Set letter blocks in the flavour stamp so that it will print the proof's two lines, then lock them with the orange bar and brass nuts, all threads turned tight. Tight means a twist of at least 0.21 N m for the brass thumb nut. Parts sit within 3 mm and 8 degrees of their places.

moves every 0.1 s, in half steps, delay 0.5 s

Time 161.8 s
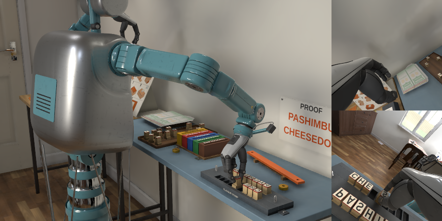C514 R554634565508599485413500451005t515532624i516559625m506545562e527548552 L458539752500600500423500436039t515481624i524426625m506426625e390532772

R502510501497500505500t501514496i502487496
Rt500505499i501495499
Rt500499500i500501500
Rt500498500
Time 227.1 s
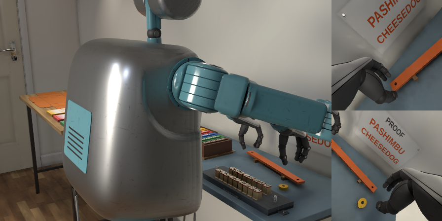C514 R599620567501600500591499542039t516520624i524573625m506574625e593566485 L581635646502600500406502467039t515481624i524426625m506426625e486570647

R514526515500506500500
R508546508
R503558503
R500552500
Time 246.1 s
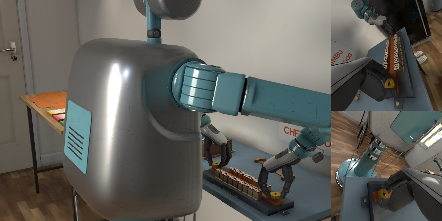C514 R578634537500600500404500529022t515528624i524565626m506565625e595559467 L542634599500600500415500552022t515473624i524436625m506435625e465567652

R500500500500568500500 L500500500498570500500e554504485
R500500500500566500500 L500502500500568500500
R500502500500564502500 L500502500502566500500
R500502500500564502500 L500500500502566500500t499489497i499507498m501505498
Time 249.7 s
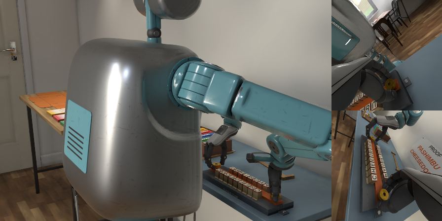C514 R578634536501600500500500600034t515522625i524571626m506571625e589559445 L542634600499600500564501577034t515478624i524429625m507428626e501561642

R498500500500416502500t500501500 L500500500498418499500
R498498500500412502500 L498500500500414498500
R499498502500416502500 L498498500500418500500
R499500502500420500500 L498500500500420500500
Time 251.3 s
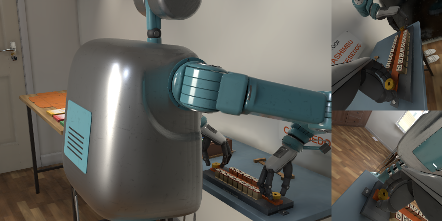C514 R578634537498600499422498437033t515522625i524571626m506571625e594560492 L541634599501600500400501501034t515478624i524429625m507428626e462577648

Rt500506498i499498499m500498499 L500502500i500501499m500502499
Rt500510497i499496499m500497499 Lt501494498i499503499m500502498
Rt500512497i499494499m500495498 Lt502491498i499504499m500503498
L500500500500500500500
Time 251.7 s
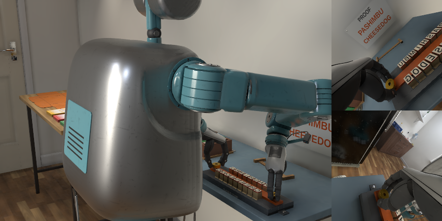C514 R578634537499600497473497404025t516527625i524566626m506568626e591556502 L542634600503600500418503442026t515474624i524433626m506434626e470592638

L500500500
R500500500500524500500t499511497 L500500500500522500500
R500500498500558500500 L500502500500554500500e470456538
R500500498500588500500 L500502500500582500500
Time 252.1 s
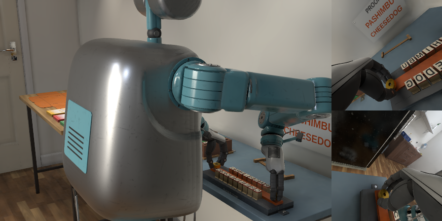C514 R578634537499600497478497402023t516528624i524566626m506567625e591556502 L542634600502600502422503437023t514473624i524434625m506435625e471593637

R498500500500608500500e513510441 L500502500500600500500t500492498
R498500500500616500500 L500502498498606500500t500491498i500505499m500503499
R498498500500614502500 L498502499498604500500t500490498m500504499
R500498500500604502500e510504413 L500500498498596500500e509432529
R498500500502592500500 L500500498498584500500i499506498m500505498e533432525
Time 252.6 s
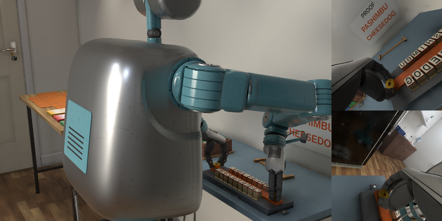C514 R578634537499600498453498412023t515528624i524565626m506567625e592559497 L542634600502600501409503459023t516473624i524434626m506436625e466585643

R498498500502582500500 L500500500498576500500e549436517
R498498500500580500500 L500502500500574500500e552448510
R500498502500578500500 L500500500500572500500
R500500502502578500500t502511497m500496499 L500500500500572500500
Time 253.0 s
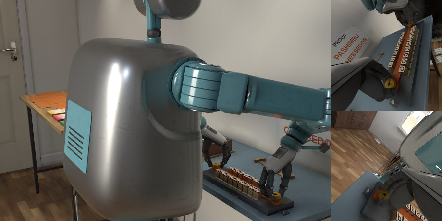C514 R578634537497600499402497482023t514528624i524565626m506567625e595560481 L542634600502600499408502538022t515472624i524435626m506435625e462569651

R500500502502578500500e489488435 L500500500498572500500
R500500502500578500500 L498500500498572500500
R500500502500578500500e494468456 L498500500498572500500
R502500501502576500500 L500500498500570500500
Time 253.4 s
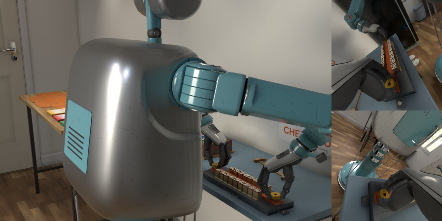C514 R578634536498600500406498534023t514528624i524565626m506567625e595559465 L542634600502600499435502576022t516473624i524435625m506436625e472559654

R500498502502570500500e491488469 L500500498500566500500
R499498502500564502500e481524463 L500500500500560500500
R499500502500562502500e472554459 L500500500500558500500
R500500502500568500500e464572459 L498500500500560500500
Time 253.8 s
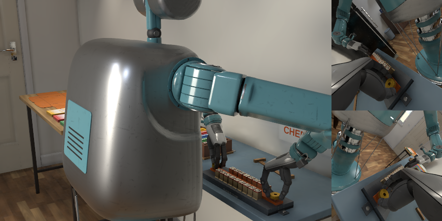C514 R578634536499600501438498579023t515528624i524565626m506566625e593555454 L542634600500600497481503598022t516472624i524434625m506435625e481562651

R502500501500578498500 L498500500502570500500t499491498m500504499
R502500501500588498500 L500500500502578500500e565494462
R502500501500600498500 L500500500500590500500
R502500501501614498500 L500502500500602500500
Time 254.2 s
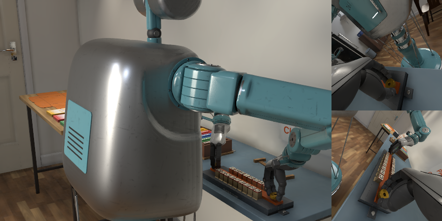C514 R578634536499600502482498598023t515528624i524565625m506566625e589559446 L542634600499600497527503596022t515472624i524435625m506435625e492563647

R504498501501612498500 L500500500502608501500e563488452
R504498501501598498500 L500500500502610501500
R502498501500564498500 L500500500500600500500
R502498500498528499500 L500500500500586500500e527484475
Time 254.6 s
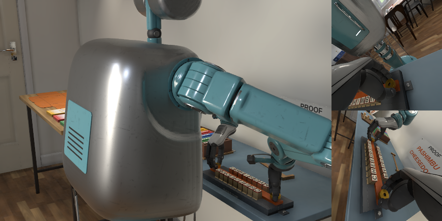C514 R578634537501600501538498592023t515528624i524565625m506566625e583573444 L542634600498600498571503570022t515473624i524435625m506435625e505563640

L500500500500558500500
R504498499500502500500
L500500500500504500500
hold
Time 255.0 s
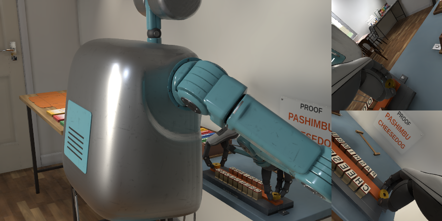C514 R578634537502600502590497543023t515528624i524565625m506566625e579588457 L542634599497600500600503500022t514473624i524435625m506435625e516561631

hold
R502498501498496499500t501508499i499497499m500498500 L500500500500496500500t500493498i499503499m500503499
R502498500498488499500t500502500i500499500m500499500 L500500500500488500500t500498500i500501500m500501500
R502498500500460500500t500499500i500501500m500501500e514464464 L500500500500462500500t500501500i500499500m500499500
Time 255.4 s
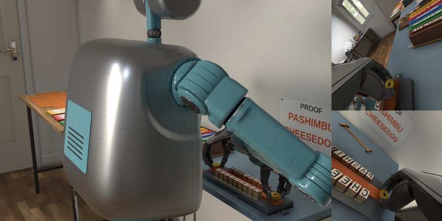C514 R578634537502600501593497537023t515528624i524565625m506566625e579589458 L542634600497600501594503467022t514473624i524435625m506435625e518559629

R501500498500430500500t500499500i500502500m500502500 L500500500500430500500t500502500i500499500m500499500
R501498498498402500500t499499500i500503500m500503500 L500500502500402500500t501502500i500498500m500498500
R501498498499388502500t499499499i500503500m500503500 L500500502500390500500t501502500i500497500m500498500e454512542
R501496498500392502500t500497500i500504500m500503500 L500500502500394500500t500503500i500496500m500496500
R501496498500404502500e523426482 L500498502500406500500t500503500m500496500
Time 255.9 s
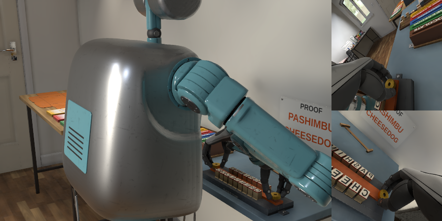C514 R578634537503600501588497548025t516526625i524565626m506566625e580586455 L542634599498600501598503478024t514474625i524434625m506434626e517559630

R500498500500414502500t500498500 L499496502498414500500
R502498500502422501500e530436524 L499496502498422500500t501501500e441498538
R504498501502428501500 L498498500500428500500t501500500
R506498501500432500500 L500498500500432500500
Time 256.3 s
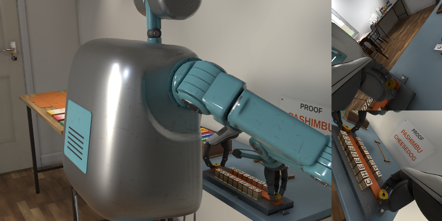C514 R578634536501600501534498594030t515524624i524569626m506570625e584571442 L542634600498600499587502549030t514476625i524431625m506432626e508562637

R502500501498428500500 L498500500500428498500
R500500502500420502500 L498500500500420498500e427492531
R499498502500414502500 L498500500500414500500
R499498502500412502500e516512566 L498498500498414500500
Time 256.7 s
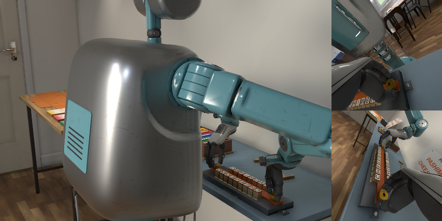C514 R578633536500600502477498597034t515522624i524571626m506571625e589558446 L542634600498600498545502589034t515478624i524429625m506429626e496562645

R500500502500414500500 L498500500498414500500
R500500502502416500500 L498500500500414500500
R500502500500420500500e508504576 L500500498500418498500
R500502500500424500500 L499498496498424499500e449524500
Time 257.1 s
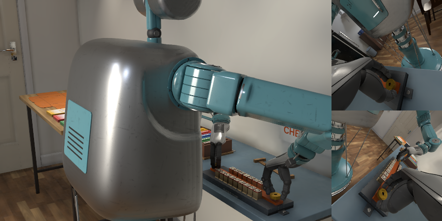C514 R579633536499600502435498576034t515522624i524571626m506571625e593559456 L542634600500600498498502600034t515478624i524429625m506429626e482561651

R500502502500426498500 L499500496498426500500e446558488
R499502502500422498500 L498502500500420500500e447574477
R500502502500414498500 L500502502502412500500
R500504500498406500500 L502502501502402500500
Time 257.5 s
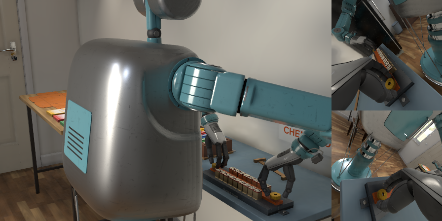C514 R579633537497600501402497517034t515522624i524571626m506571625e595561471 L542634600501600499435502576034t515478624i524429625m506429626e470559654

R500504500498396500500e487492577 L504502501501390498500
R498502500500390500500t500505500i500495500m500496500 L504502501501386498500t500496500i500504500m501505499
R498500500500398500500t500506500i500494500m500495500 L502502501501394498500t500495500i500505500m501506499
R498500500500420500500i500494500m500495500e492484535 L502502500502416500500t500495500m500506500
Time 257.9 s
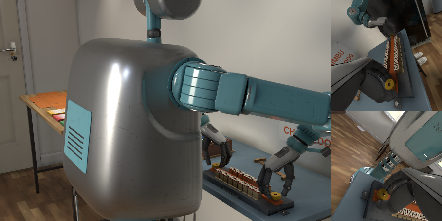C514 R579634537498600500408498461034t515522624i524571626m506571625e594560486 L541634599501600499404501529034t515478624i524429625m506429626e460571651

R500500500500456498500t500505500m500495500 L502502500502454500500t500495500i499505500m500505500
Rt500502499m500499499 Lt500499500i499500500m499500500
R500500500t500506498i499496498m500498498 L500502500500498502500t501495499i499502500m500501499
Rt500508498m500497498 Lt501491498i499503499m500503498
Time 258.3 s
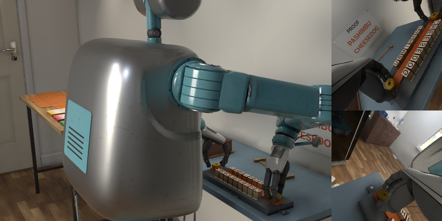C514 R578634537498600498452497412030t515524624i524569626m506569625e592559499 L542634600503600500407502462030t515476624i524431625m506431625e466589641

Rt500507499i499496499 Lt501493498m500503499
Lt501492498i500505499m500504499
Rt500507498m500496499
hold
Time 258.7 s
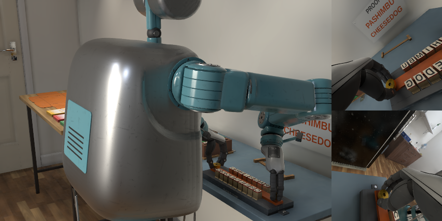C514 R578634537500600497478497402024t516527624i524566626m506566625e591557502 L542634600503600501422503437025t515474625i524434626m506434625e470593636

L500502500
Rt500508498i499495499
hold
Lt501491498
Lt501490498i499505499m500504499
Rt500509498 Lt501489497
R500500500500524500500 L502502500500522500500
R500500500500558500500m500496499 L502502500500554500500m500505498
R500500500500588502500 L500502500500582500500
R500500500502608501500e514512439 L500502500500600500500e454416558
R500500500502614500500t501510498m500495498 L500502500500608500500
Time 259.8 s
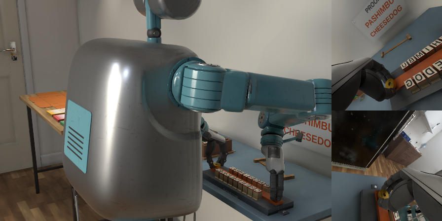C514 R578634537500600497478497403023t515528624i524565626m506566625e591557502 L542634600502600501422503437022t515473624i524435626m506435625e470593636

R500500500500612500500 L498502499498606500500
R500500500500606500500e509504414 L498502499498598500500
R500500500500594500500 L500502500498586500500e528440524
R500500500500586500500 L500502500498580500500
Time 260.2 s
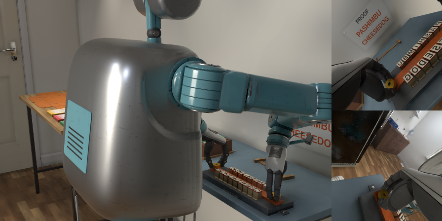C514 R578634537498600498429497430023t515528624i524565626m506566625e593560494 L542635600502600501401502484022t515473624i524435626m506436625e462582645

R500500502500584502500 L500502500498578500500
R500500502502584500500e492492422 L500502500498578500500
R500500502502586500500 L500502500500580500500
R500500502500584500500 L500502500500580500500
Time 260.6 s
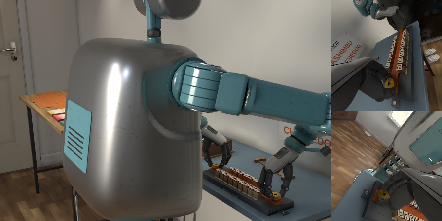C514 R578634536498600500400498498023t515528624i524565626m506566625e595561476 L542635600502600499414502551022t515472624i524435626m507435625e463568652

R502500501500582500500e491474445 L500502500498578500500
R502500501500580500500 L500502500499576502500
R502500501502576500500 L498500500500570502500
R500500502502570500500e483510461 L498500500502564500500
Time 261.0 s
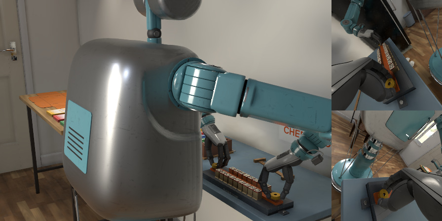C514 R578634536498600501413498550023t515528624i524565626m506566625e594560460 L542635600501600498448503585022t515472624i524435626m507435625e472564652

R499500502500566500500e472544457 L498502500500562500500t501490498i499506498
R500502502500568500500e464566459 L500502500500564502500
R502502501500578500500 L500502500502570501500
R502502500500586500500 L498502500502576500500
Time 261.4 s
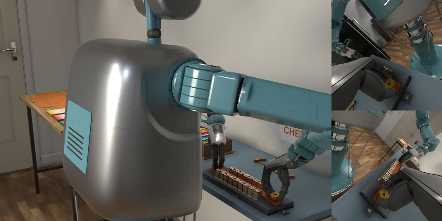C514 R578634536499600501455498589023t516528624i524565626m506566625e592555450 L542635600500600497500503600022t515472624i524435626m507435625e484566649

R502500501500596498500 L500502500500586500500e567488462
R502500501501608498500 L500502500500598500500
R504500501501612498500 L500502500502606500500e567482453
R504500501501602498500 L500502500502610500500
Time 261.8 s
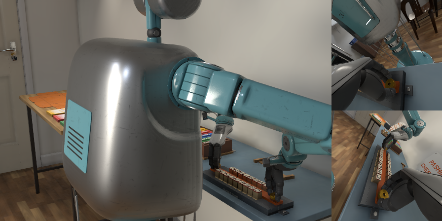C514 R578634537500600502502498600023t515528624i524565626m506566625e585566443 L542635599499600497545503589022t515473624i524435625m507435625e496567644

R502500501500576498500 L500500500500604502500
R502500500500540498500m500497499 L500500500500592502500e536478471
L500502500500568500500e530466481
L500502502500534500500
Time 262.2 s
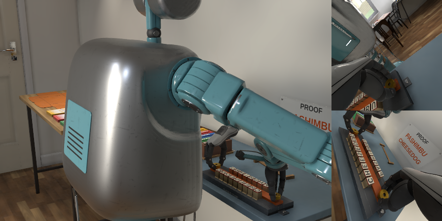C514 R578634537501600502574498567023t515528624i524565626m506566625e581581449 L542635599498600499594502535022t515473624i524435625m506436625e510564635

hold
L500500502500500500500
hold
Rt501508498i500496499 Lt501491498i499504499m500503499
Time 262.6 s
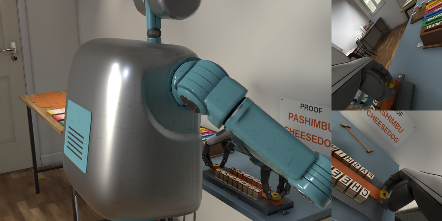C514 R578634537502600502593497537023t515527624i524565626m506565625e578589457 L542635599497600501595503470022t515473624i524435625m506436625e518560629

R502500500498496500500t500503500i500498500m500499500 L500502500500496500500t500497500i500502500m500501500
R504500499498490500500t500499500i500501500m500501500 L500502500500488500500t500501500i500499500m500499500
R502500500498464500500t500499500 L500502502500462500500t500501500i500499500m500499500
R501500498500432500500t500499500i499502500m500502500 L502502501500432500500t500502500i500498500m500498500
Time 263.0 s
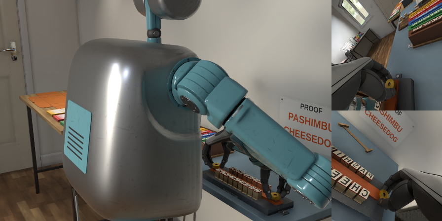C514 R578634537503600502593497537023t515527624i524565626m506565625e578590457 L542635599497600501594503466022t515473624i524435625m506436625e518559629

R500500498500404500500t499498500i500503500m500503500 L502500501500406500500t500502500i500497500m500498500e468510530
R500498498500388500500t499496500i500506500m500505500 L500498500500390498500t501504500i500496500m500496500
R500496498500392502500t499497499m500503500e522414456 L500498500500392500500t501503500
R501496498500402502500m500502500 L499498502498404500500m500497500
R502496500500412502500 L500496502500414500500i500499500e442500542
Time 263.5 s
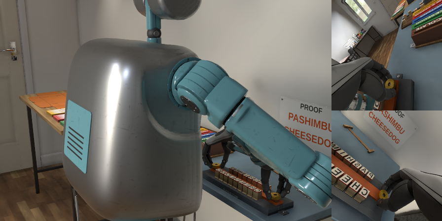C514 R578634537502600501585497552026t516525625i524566626m506566625e580585451 L542635600497600501599503484026t514475624i524434625m506434625e516560630

R502496500502420501500t500501500e529440520 L498496500500420500500i500499500
R502496501502426501500 L500496500500426500500t500499500
R504498501500430502500 L498498500498428499500
R504500501500424500500 L499500502500424498500
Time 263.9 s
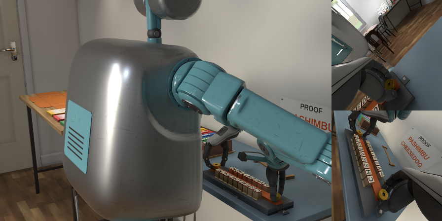C514 R578634536501600501528498596034t515522624i524571626m506571625e584568442 L542635600497600499584503555033t515478624i524430625m507430625e506563639

R502500501500416500500i500499499e518504551 L499500502500418500500e427490531
R499498502502412501500 L498500500498414500500
R499498502500412502500 L498500500498414500500
R498500500500414502500e515508574 L498500500500414500500
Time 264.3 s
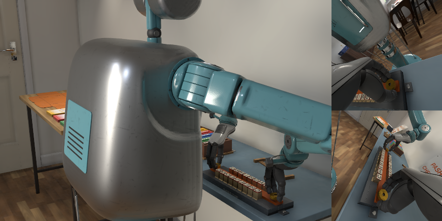C514 R578634536500600502466498594034t515522624i524572626m506571625e590559447 L542634600499600498534503594034t515478624i524429625m507429625e493562647

R500500502500418500500 L498500500500416500500
R502500501500424500500 L499498496500422498500
R500502500500428500500 L499498494498426499500e453520501
R500502500500428498500 L499500496498428500500e448554490
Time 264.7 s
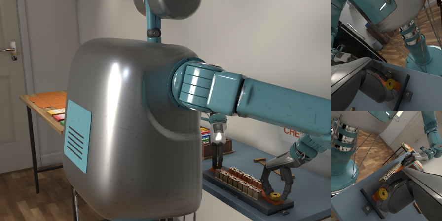C514 R579634536498600502418497558033t515523624i524571625m506571625e593561459 L542634600500600498474502597033t515477624i524429625m507429625e478560652

R500504502500422498500 L498502500500422500500e446574480
R500504502500416498500 L500502502502414500500
R499504502500408500500e491492576 L502502501502404500500
R498502500500396500500 L504502501501392498500
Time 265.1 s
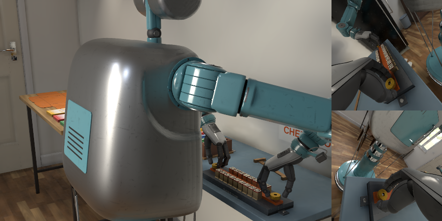C514 R579634537497600501400497505033t515523624i524571625m506571625e595562474 L541634599502600498426502568033t515477624i524429625m507429625e468560654

R499500502500390498500t500503500i500498500m500497500 L504504501501384498500t500496500i500504500m500503500
R498500500500398498500t500505500i500497500m500495500e490486552 L502502501500392498500t500495500i500505500m500505500
R500500498500416500500 L502500500500414500500t500495500i500505500m500505500
R500500498498452500500t500504500i500497500m500498500 L502502500502450500500t500495500i500506500m500505500
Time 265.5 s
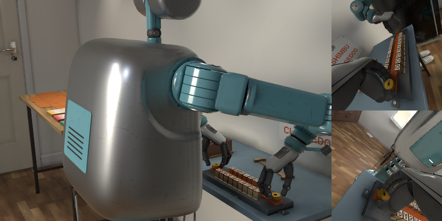C514 R579634537497600499415497447033t515523624i524571625m506571625e594562489 L541634599501600500401501514033t515477624i524429625m507429625e461574649

Rt500499500i500497501m500501500 Lt500501500i499501500m500505500
Ri500497501 L500502500t500497499i499501499m500501499
Ri500496500 Lt501493498i499502499m500501499
Lt501488497i499505498m500502498
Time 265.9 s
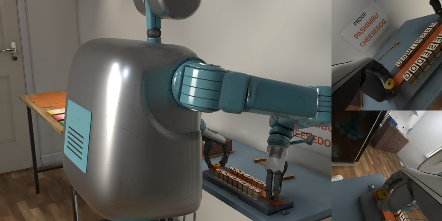C514 R578634537499600498465498406028t515526624i524569625m506568625e592559500 L542634600503600500414502449027t515474625i524433626m507432625e469591639

Rt500505499m500498499 Li499506499m500504499
R500500500500508500500t501506499m500497499 L500500500500508500500
R500500500502536500500 L500500500500534500500
R500502500502570500500i499497499e508508471 L500500502500564502500
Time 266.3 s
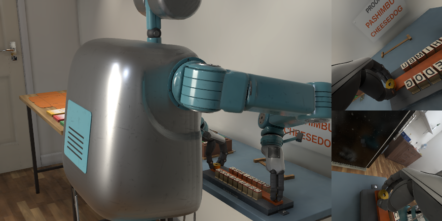C514 R578634537499600497478497402027t515525624i524565626m506568625e591559501 L542635600503600501422503437023t515473624i524434625m507434625e470593637

R500502500500598500500t501505499i499496499 L500502500500590502500
R500500500500612500500t501506499m500498500 L500502500500604500500
R500500500500612502500t501507499e513510425 L498502500498604500500e474418545
R500500500500608502500i499495499 L498502500498600500500
R500500502500598500500m500498499 L498502500498592500500
